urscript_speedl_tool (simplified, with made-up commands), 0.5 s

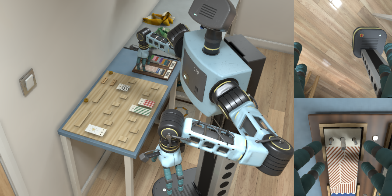R 0 1253 1687, 0 100 1, 35 -1 94, 58, tips 18 -37 131, 19 37 131, -19 37 131, -19 -37 131. L 77 892 633, 0 100 0, -35 0 94, 112, tips 19 66 131, 19 -66 131, -19 -66 131, -19 66 131. Base. Camera 1288, 1 67 74, 100 -2 0

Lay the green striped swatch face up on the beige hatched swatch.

right: speedl(in_tool([-0.028, -0.097, -0.068, 0.00, 0.00, 0.00]), a=5)
right: rq_move(112)
right: set_thumb([0.000, -0.004, 0.000])
right: set_index([0.000, 0.003, 0.000])
right: set_middle([0.000, 0.003, 0.000])
right: set_ring([0.000, -0.003, 0.000])
left: speedl(in_tool([0.000, 0.000, 0.000, 0.00, 0.00, 0.00]), a=5)
left: rq_move(0)
left: set_thumb([0.000, 0.000, 0.000])
left: set_index([0.000, 0.000, 0.000])
left: set_middle([0.000, 0.000, 0.000])
left: set_ring([0.000, 0.000, 0.000])
set_base([0.000, 0.000, 0.000])
